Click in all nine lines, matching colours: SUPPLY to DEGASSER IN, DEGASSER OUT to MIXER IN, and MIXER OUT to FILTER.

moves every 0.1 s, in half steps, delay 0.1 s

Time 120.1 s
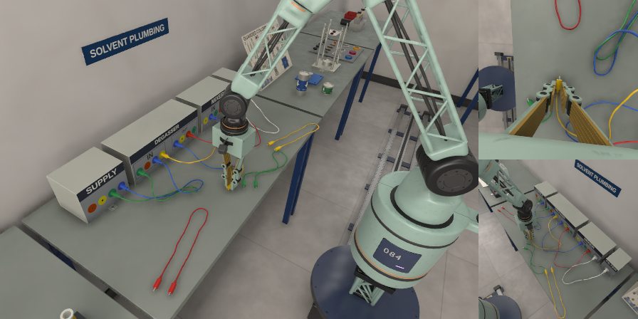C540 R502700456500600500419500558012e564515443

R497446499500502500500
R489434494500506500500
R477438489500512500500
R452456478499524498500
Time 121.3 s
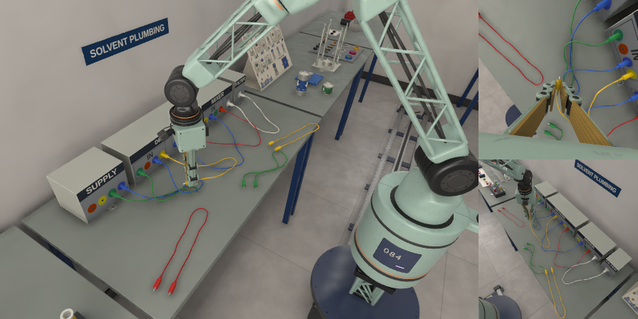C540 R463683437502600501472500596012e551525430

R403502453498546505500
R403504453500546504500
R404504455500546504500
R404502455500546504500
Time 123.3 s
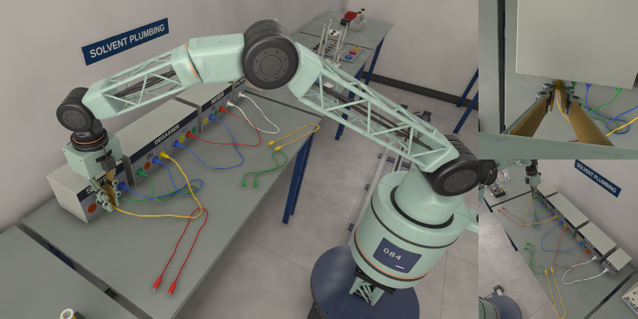C540 R406690418500600500552500585012e517567420

R488502508
R488500508
R488500508
R486502509
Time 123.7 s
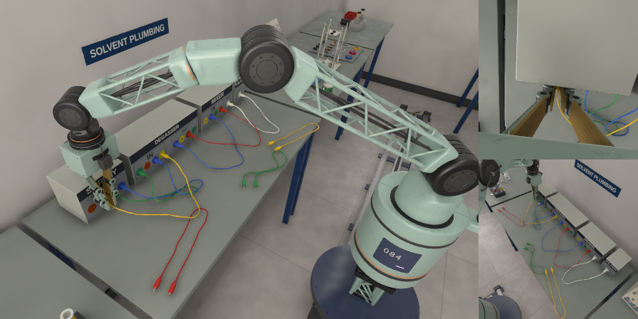C540 R403691419501600500552500585012e515571421

R483500510
R483500510
R487500506
hold
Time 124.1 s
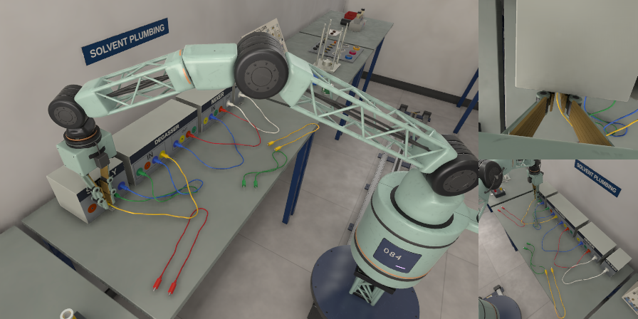C540 R402691420502600499552500585012e514574422

hold
R496500502
R501500497
hold
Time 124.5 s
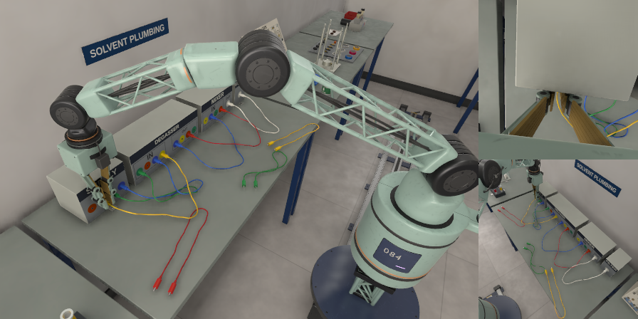C540 R402691420500600500552500585012e515572422

R502500499
hold
hold
R502500499500502500518
hold
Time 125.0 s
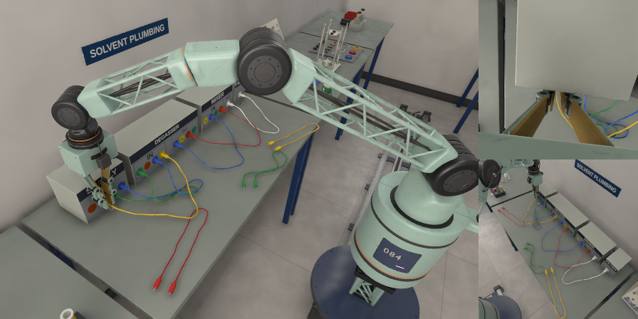C540 R402691420500600500552500585012e515571422

hold
hold
hold
hold
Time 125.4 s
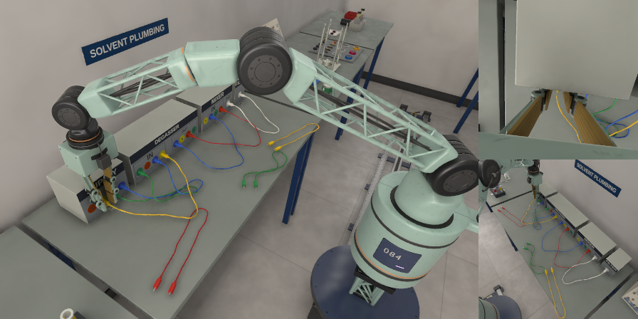C540 R402691420500600500553500585030e515571421

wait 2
R504496498
R510490493
R525480484500498500500
R541474474
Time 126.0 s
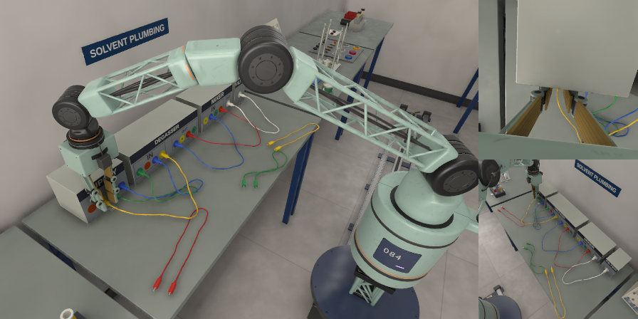C540 R404689419500600500553500585030e517567421

R551470463500490500500
R554476455500478500500
R552488445501460497500
R550496437501446497500
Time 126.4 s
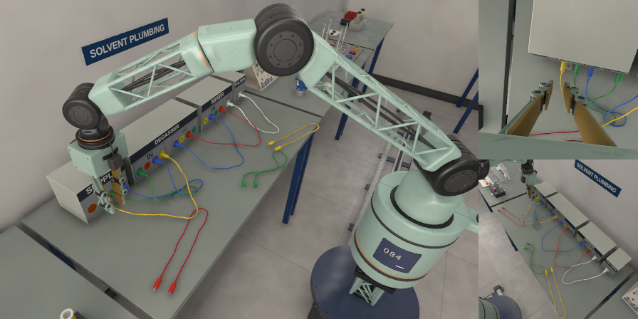C540 R415684410498600500541501591030e526554415

R547504431501438497500
R549504431501434497500
R549506431499434498500
R551506430498434496500
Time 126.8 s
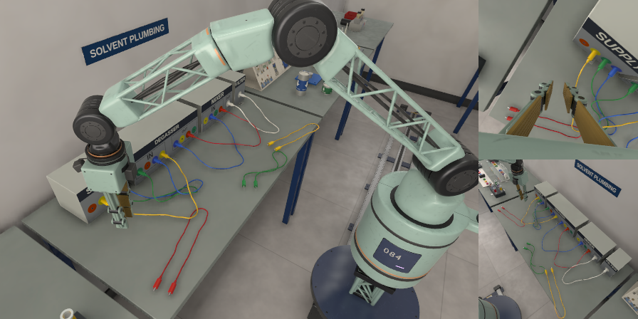C540 R426685395499600501494499600030e532546407

R549504431498434496500
R551506430499434498500
R549504431499434498500
R549504431499434498500
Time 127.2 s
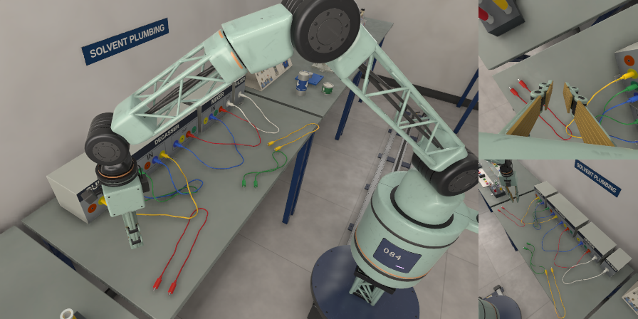C540 R437686380499600500446499584030e538541398

R549506431499434498500
R550506432499436498500
R543504440499444498500
R534502451499454498500
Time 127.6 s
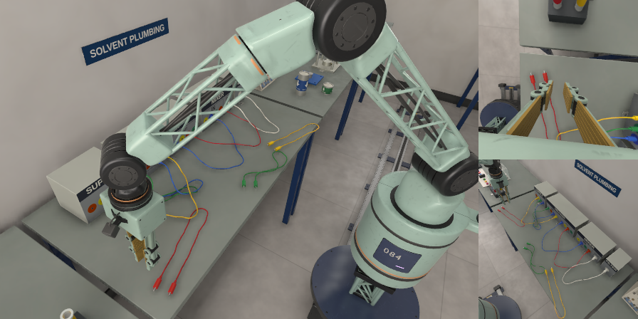C540 R448687364499600500412499547030e544537390

R521504470498470496500
R509502487498486496500
R503502496499496498500
hold
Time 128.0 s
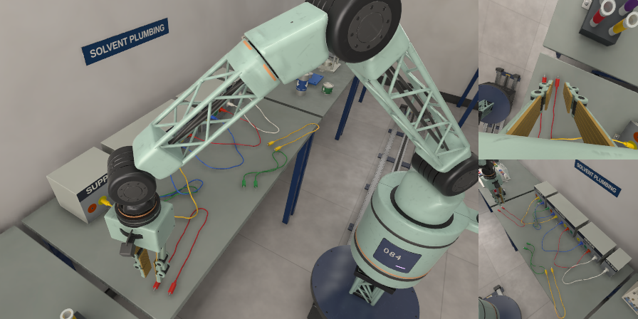C540 R452688359500600500404499529030e545536387

hold
R500500500
hold
hold
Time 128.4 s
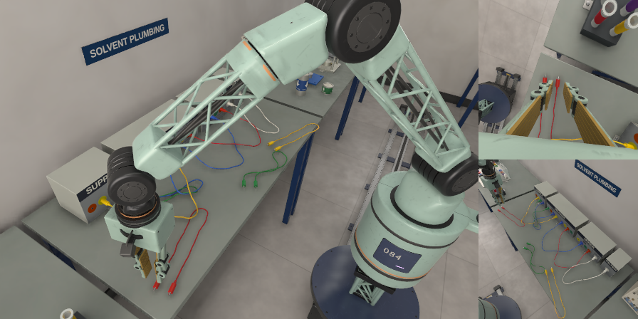C540 R452688358500600500404500529030e545536387

R502508504
R503520507
R503536512
R506544513500498500500
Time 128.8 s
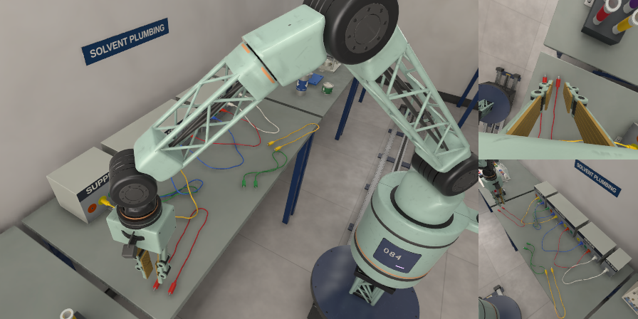C540 R452692360500600500404500529030e543538388

R504546509
R502538504
R501526502
R501514502
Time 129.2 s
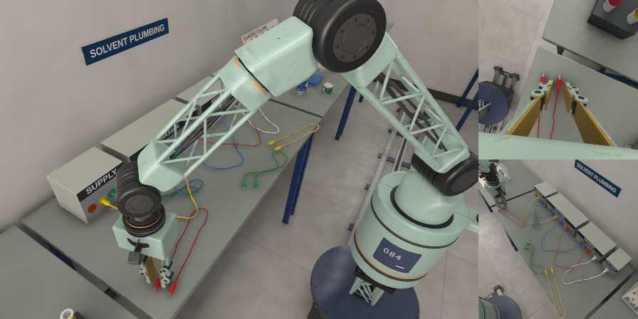C540 R453701361500600500404500528030e540541387

hold
hold
hold
R500500500500500500470
hold
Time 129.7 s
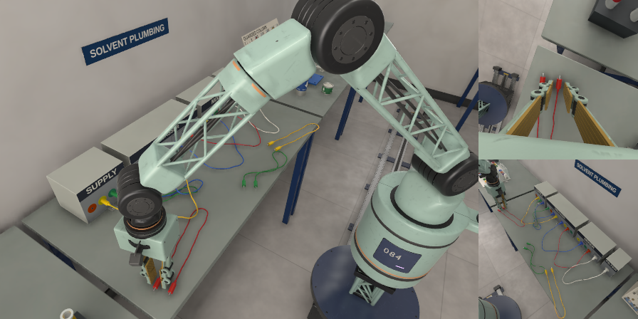C540 R453701361500600500404500528030e540541387

hold
hold
hold
hold
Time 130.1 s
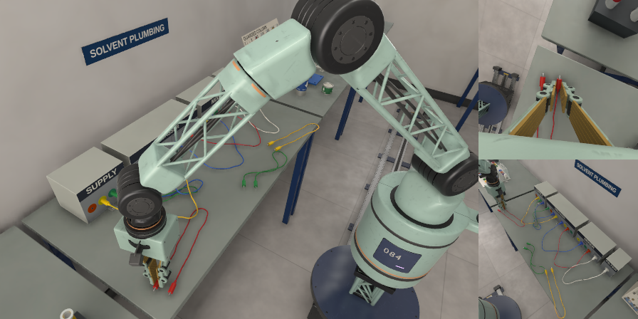C540 R453701361500600500404500528012e540541387

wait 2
R500494500
R500484500
R500464500
R500446500
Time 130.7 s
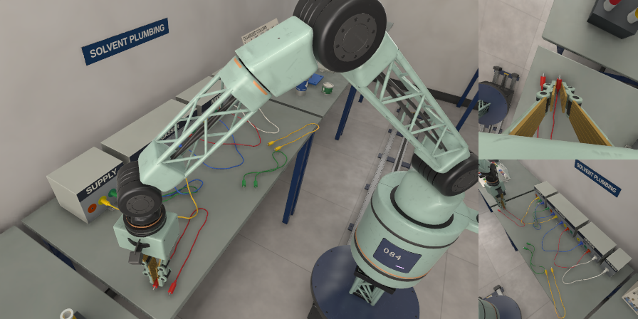C540 R453697361500600500404500528012e542539388

R498436510500506500500
R497436526499514498500
R493454552499528498500
R489472576499542498500
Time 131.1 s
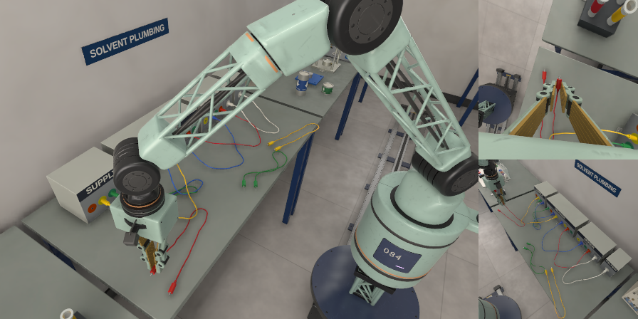C540 R452684367499600500408500539012e547533393

R486490593499550498500
R485498600502554499500
R485500604502556499500
R487500603503556501500
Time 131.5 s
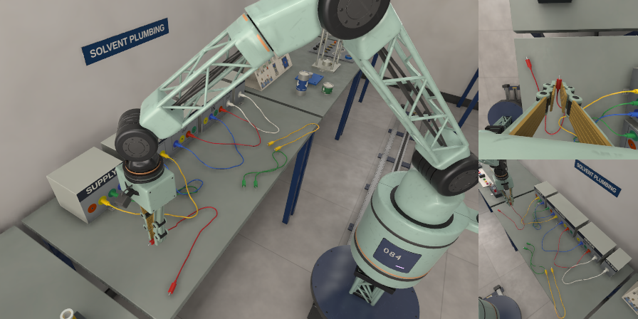C540 R449683389500600499432501573012e545532405

R487502603503556501500
R486500602504556500500
R485500604504556498500
R485500604502556499500
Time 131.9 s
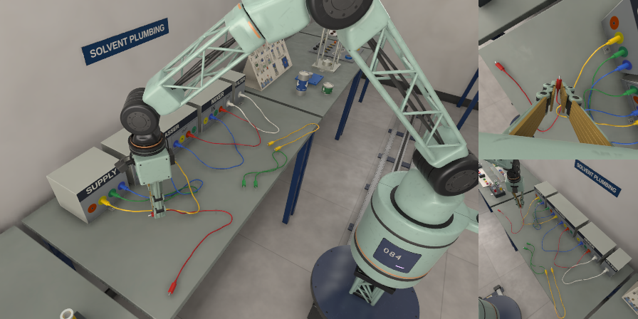C540 R446683412500600499469501595012e543532417

R485500604503556501500
R486500602503556501500
R486502602503556501500
R484502602503554501500
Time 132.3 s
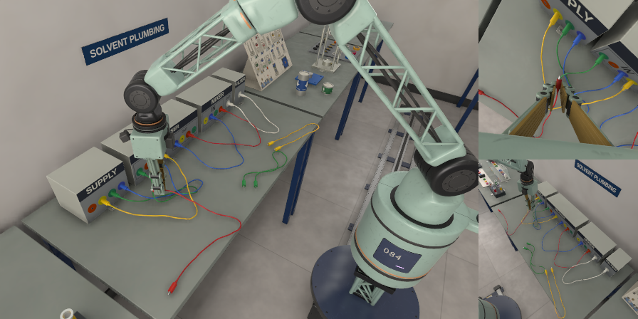C540 R443683435500600499513501599012e541534430

R484500598503552501500
R485500591503550501500
R482508575503538501500
R478518557503524501500
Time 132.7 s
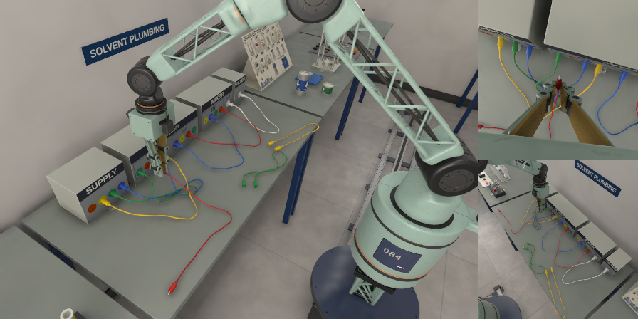C540 R439684455500600499547501588012e539538441

R471530538504512500500
R471532523503504501500
R479526512
R490512507
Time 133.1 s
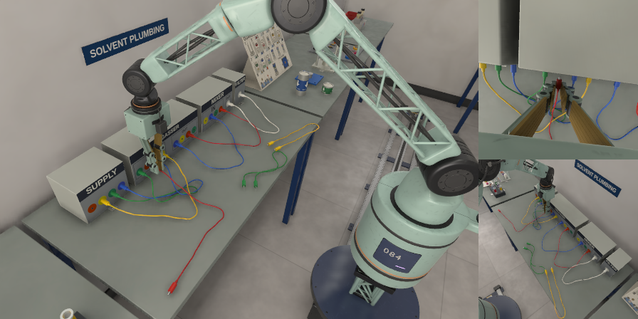C540 R434690461501600500552500585012e533545444

R495504503
hold
hold
hold
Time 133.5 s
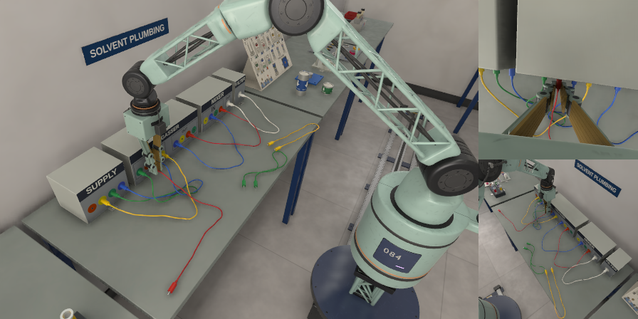C540 R433690461500600500552500585012e533545445

R496500502
R491500504
R488500508
R488500508
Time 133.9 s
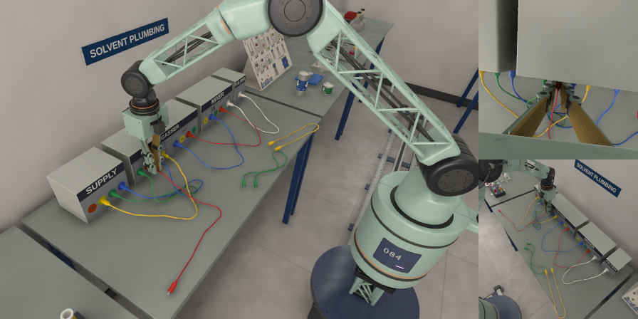C540 R432690462500600500552500585012e532547445

R486500509
R486502509
R481500511
R481500511
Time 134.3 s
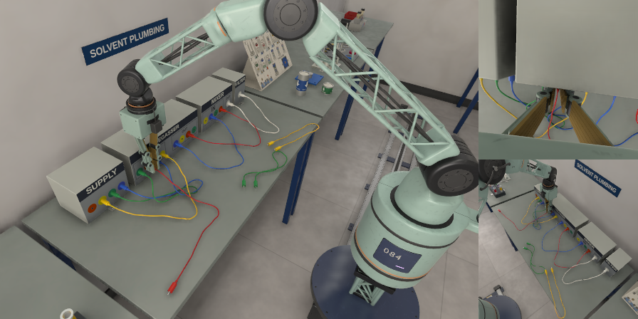C540 R429691463501600499552500585012e530549446

hold
R487500506
hold
hold
R495500503
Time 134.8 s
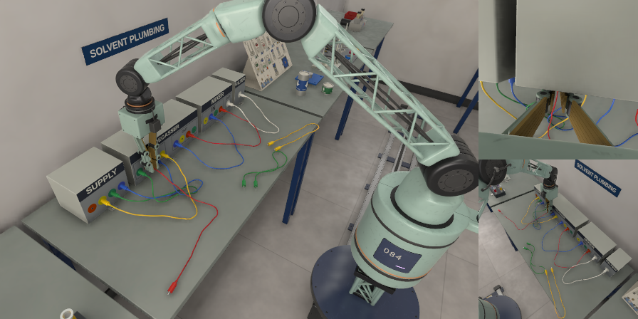C540 R429691464501600499552500585012e530550446

R501500497
R504500498
hold
R502498499
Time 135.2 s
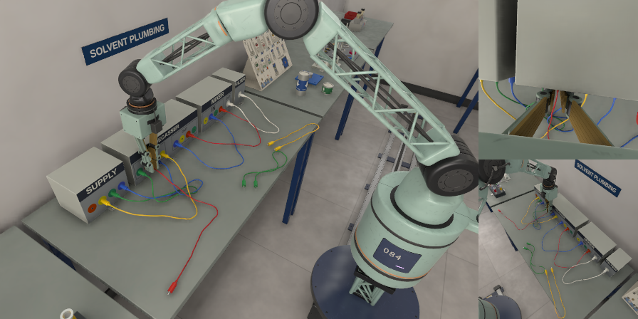C540 R429691464499600500552500585012e531548446

hold
R502498499500500500518
hold
hold
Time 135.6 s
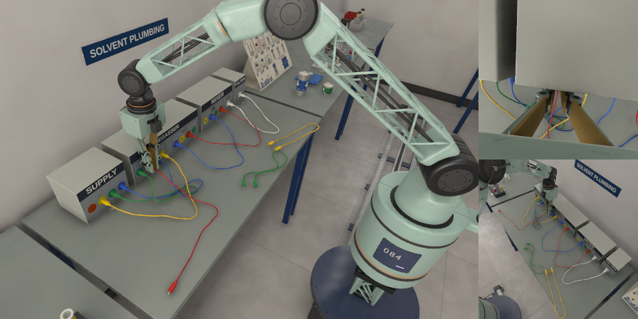C540 R429690464500600500552500585025e531548446

hold
hold
hold
R505498497
R514492491
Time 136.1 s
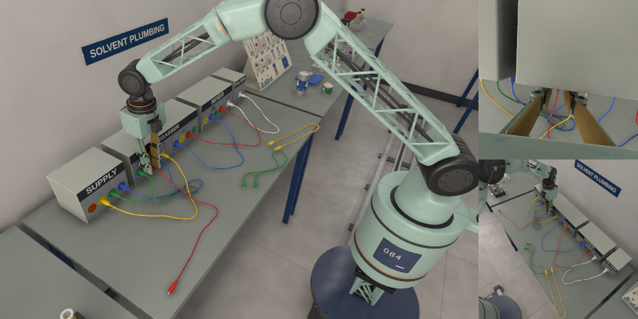C540 R430690463500600500552500585030e532548446

R528478480
R543470469500498500500
R546470452502488499500
R542478434501478497500
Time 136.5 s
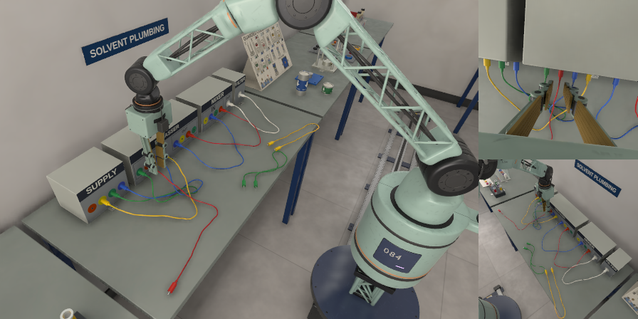C540 R438685457499600500549500587030e538539441

R534490413501466497500
R528498401499454498500
R524506391498448496500
R525506389498448496500
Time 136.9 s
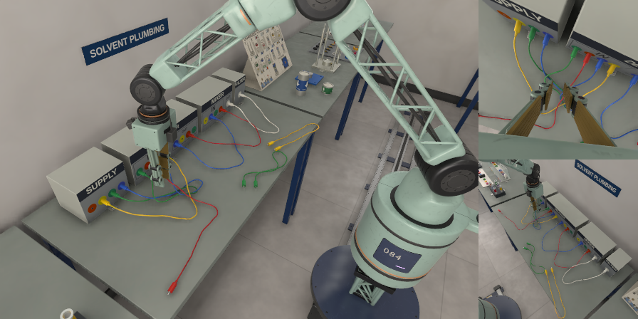C540 R445684436499600501519499598030e543533430

R525506389499448498500
R525504389499448498500
R524504391497448499500
R524504391497448499500
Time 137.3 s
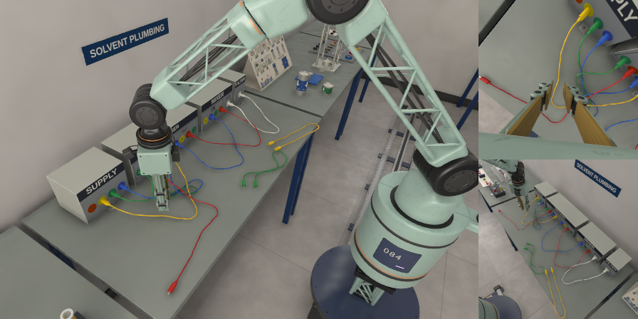C540 R450685411499600501478499598030e545530416

R524504391497448499500
R523506390497448499500
R524506391496448497500
R524506391496448497500
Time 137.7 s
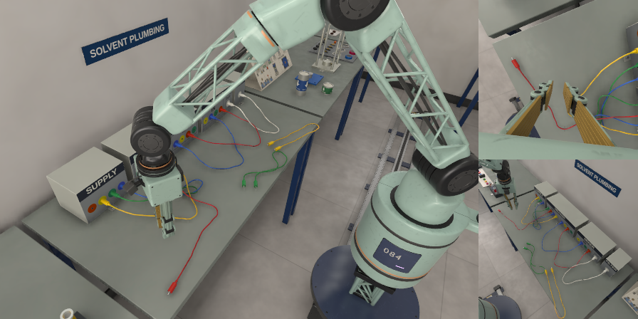C540 R455686387499600501441499581030e548529403

R524506391497448499500
R524504391497448499500
R523504403497454499500
R517504419497462499500
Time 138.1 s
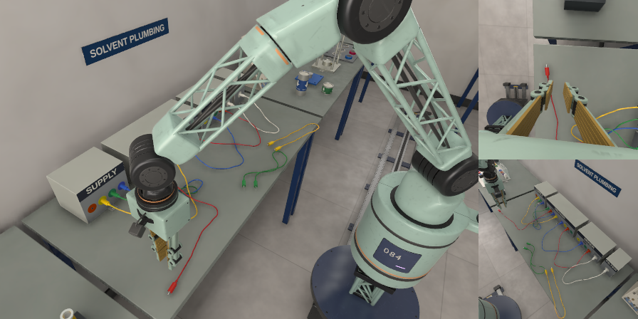C540 R461687364500600501415499553030e550530390

R511502448497476499500
R504500476497488499500
R501500493
R501500497
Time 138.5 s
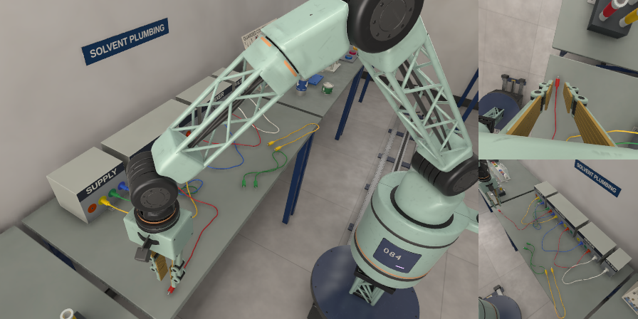C540 R462688356500600501409499542030e551531386

hold
R500500500498500501500
hold
hold
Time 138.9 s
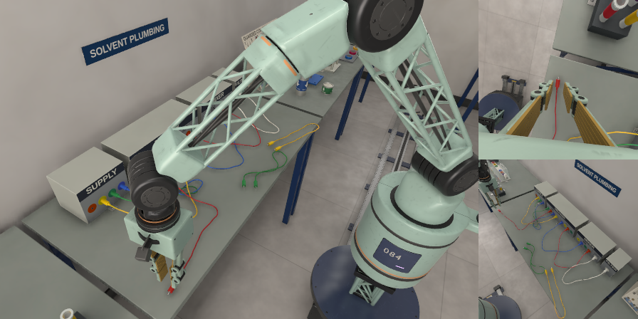C540 R462688356500600500409500542030e551531386

R502508504
R503520507
R505536511500498500500
R505544511
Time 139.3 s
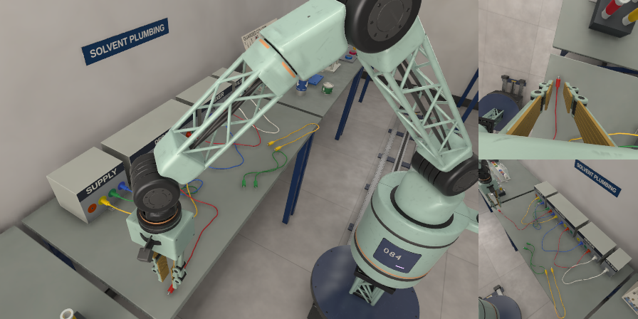C540 R463692357500600500409500541030e549532386

R504546509
R504542505
R504528503
R500512500
